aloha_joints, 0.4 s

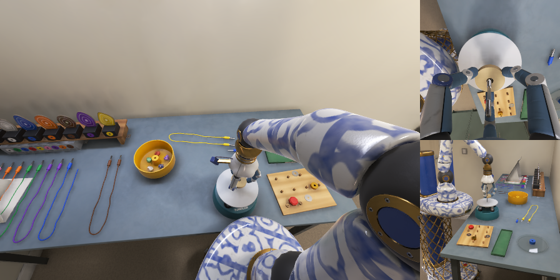R joints -53 2 -20 134 2 44 47, 306 166 170, -1 0 -100, 97 -25 -1, 50, tips 0 -33 146, 29 16 146, -29 17 146. Torso joints 585. Base. Head 19 52. Camera 11 175 753, 58 20 -79, 32 -95 0
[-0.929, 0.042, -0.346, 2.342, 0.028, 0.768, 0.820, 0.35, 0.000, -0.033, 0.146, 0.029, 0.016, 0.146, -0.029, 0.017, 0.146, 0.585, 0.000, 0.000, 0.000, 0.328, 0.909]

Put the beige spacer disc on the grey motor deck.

[-0.916, 0.108, -0.339, 2.376, 0.067, 0.669, 0.781, 0.25, 0.000, -0.028, 0.145, 0.023, 0.014, 0.145, -0.024, 0.013, 0.145, 0.585, 0.000, 0.000, 0.000, 0.327, 0.909]
